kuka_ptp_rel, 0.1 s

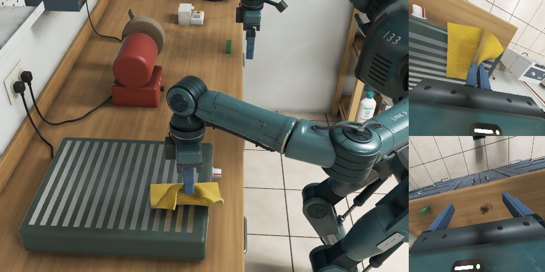R joints 102 51 -89 109 -80 97 -122, 429 -217 171, 0 0 -100, 0 100 0, 110. L joints 94 46 -87 69 -96 100 -151, 561 364 143, 0 12 -99, -12 99 12, 4. Torso joints 381. Camera 487 1044 818, 5 -78 -62, -100 -6 0

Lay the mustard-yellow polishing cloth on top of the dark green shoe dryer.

L: PTP_REL {A1 0.25, A2 -2.31, A3 -0.95, A4 0.50, A5 -1.35, A6 1.08, A7 2.34}
L: GRIP(0.0)
